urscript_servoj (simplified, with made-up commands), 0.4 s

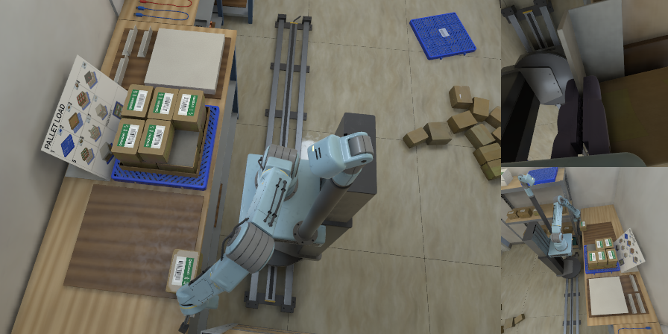R joints -82 51 -26 106 27 33 115, 298 455 60, 8 1 -100, 100 0 8, 2. Torso joints 591. Base. Camera 109 491 1391, 4 -39 -92, -99 -12 0
servoj([-1.4269, 0.8950, -0.4467, 1.8422, 0.4676, 0.5721, 2.0130])
rq_move(248)
set_torso([0.591])
set_base([0.000, 0.000, 0.0000])

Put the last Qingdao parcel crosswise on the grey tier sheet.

servoj([-1.3892, 0.7892, -0.4536, 1.9805, 0.4640, 0.5228, 1.9542])
rq_move(255)
set_base([0.000, 0.000, -0.0001])
